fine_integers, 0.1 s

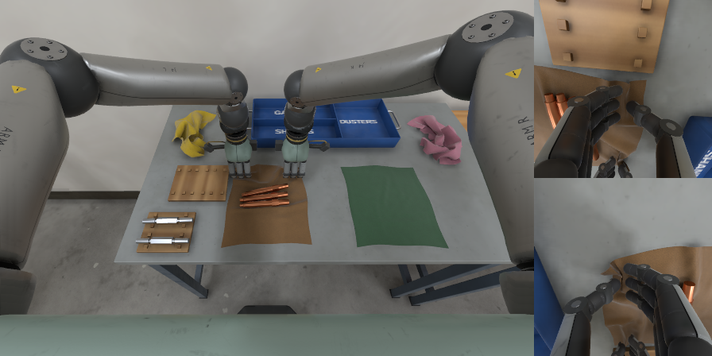R 581 -82 32, -1 -1 -100, -100 -1 1, 6, tips 0 -13 144, 23 10 146, 0 11 147, -23 10 146. L 582 81 31, 0 -1 -100, 100 1 0, 8, tips 0 14 144, 23 -10 147, 0 -12 148, -23 -10 147. Base. Head 0 54. Camera 129 0 624, 58 0 -82, 0 -100 0
58140,-8239,3177,22308,-21989,-15,603,0,-1259,14421,2303,997,14628,0,1115,14725,-2303,1000,14645,58155,8116,3129,22108,22283,-145,834,0,1356,14382,2303,-968,14664,0,-1248,14757,-2303,-975,14684,0,0,0,-7,9487

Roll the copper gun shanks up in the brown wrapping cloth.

58162,-8176,3237,22309,-21988,-15,1136,0,-1540,14420,2303,1214,14628,0,1277,14674,-2303,1216,14645,58169,8064,3132,22107,22283,-142,1289,0,1546,14444,2303,-1312,14655,0,-1434,14760,-2303,-1320,14676,-1,-11,-3,-26,9487
